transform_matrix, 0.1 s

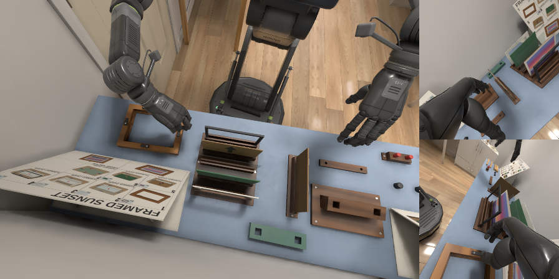R 510 -195 863, 0 0 -100, 7 100 0, 26, tips 15 26 124, 23 67 125, 6 67 125, -10 40 66, -21 39 59. L 399 246 992, 0 0 -100, -100 0 0, 96, tips 15 12 123, 21 -106 124, 4 -106 125, -13 -107 122, -28 -104 102. Base. Camera 735 -5 1446, -33 -12 -94, -35 94 1
right matrix: -0.998 0.065 -0.004 0.510 0.065 0.998 -0.001 -0.195 0.004 -0.001 -1.000 0.863; gripper: 0.026; thumb: 0.015 0.026 0.124; index: 0.023 0.067 0.125; middle: 0.006 0.067 0.125; ring: -0.010 0.040 0.066; little: -0.021 0.039 0.059
left matrix: 0.001 -1.000 -0.002 0.399 -1.000 -0.001 -0.001 0.246 0.001 0.002 -1.000 0.992; gripper: 0.096; thumb: 0.015 0.012 0.123; index: 0.021 -0.106 0.124; middle: 0.004 -0.106 0.125; ring: -0.013 -0.107 0.122; little: -0.028 -0.104 0.102
base: 0.000 0.000 0.000

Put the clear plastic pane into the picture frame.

right matrix: -0.975 0.221 -0.006 0.509 0.221 0.975 -0.002 -0.189 0.006 -0.003 -1.000 0.892; gripper: 0.013; thumb: 0.016 0.033 0.122; index: 0.023 0.064 0.124; middle: 0.006 0.064 0.124
left matrix: 0.001 -1.000 -0.002 0.399 -1.000 -0.001 0.000 0.246 0.000 0.002 -1.000 0.992
